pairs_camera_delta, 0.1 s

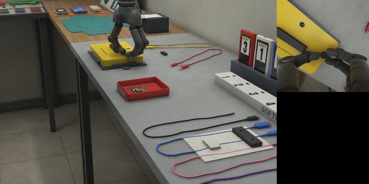R -40 -134 1371, 0 93 37, 80 22 -55, 16, tips 0 -20 159, 15 18 160, -15 18 160. Base. Camera 1278, -1 -93 -37

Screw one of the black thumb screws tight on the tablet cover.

position x=+0 y=+1 z=-1 rotation rx=-0.2 ry=-23.7 rz=-9.5 grip=+1 thumb thumb_x=+0 thumb_y=+0 thumb_z=+0 index index_x=+0 index_y=+0 index_z=+0 middle middle_x=+0 middle_y=+0 middle_z=+0 | base forward=+0 left=+0 turn_left=+0.0
